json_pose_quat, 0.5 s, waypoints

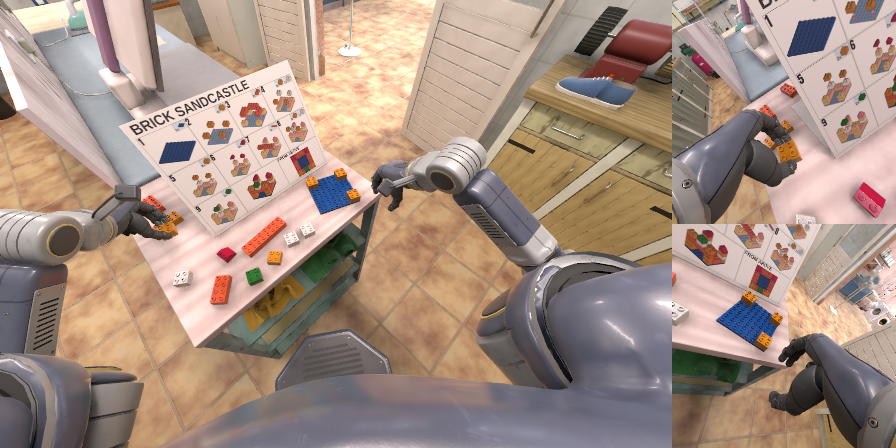R 447 -200 932, 2 1 -100, 97 23 2, 48, tips 15 15 124, 24 78 125, 7 79 125, -10 41 64, -21 39 59. L 437 337 941, 11 -22 -97, -90 -43 -1, 25, tips 16 -27 124, 24 -67 125, 7 -67 125, -10 -42 56, -22 -42 51. Base. Camera 100 -12 1390, 53 -9 -84, -17 -99 0
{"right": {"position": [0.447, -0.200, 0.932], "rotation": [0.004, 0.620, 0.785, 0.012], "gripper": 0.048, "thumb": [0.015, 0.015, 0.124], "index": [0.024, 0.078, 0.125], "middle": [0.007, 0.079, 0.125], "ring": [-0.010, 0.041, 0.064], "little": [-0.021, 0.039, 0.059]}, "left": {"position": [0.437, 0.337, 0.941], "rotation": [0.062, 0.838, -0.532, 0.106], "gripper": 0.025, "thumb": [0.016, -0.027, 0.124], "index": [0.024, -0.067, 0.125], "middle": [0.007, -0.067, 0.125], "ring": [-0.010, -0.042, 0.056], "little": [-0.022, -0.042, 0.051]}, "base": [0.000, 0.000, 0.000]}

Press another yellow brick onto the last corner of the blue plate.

{"right": {"position": [0.440, -0.207, 0.932], "rotation": [0.002, 0.619, 0.785, 0.009], "index": [0.024, 0.079, 0.125], "ring": [-0.010, 0.041, 0.066]}, "left": {"position": [0.383, 0.154, 0.938], "rotation": [0.071, 0.812, -0.570, 0.103], "gripper": 0.010, "thumb": [0.020, -0.065, 0.107], "index": [0.021, -0.047, 0.118], "middle": [0.006, -0.047, 0.117], "ring": [-0.011, -0.042, 0.056]}}
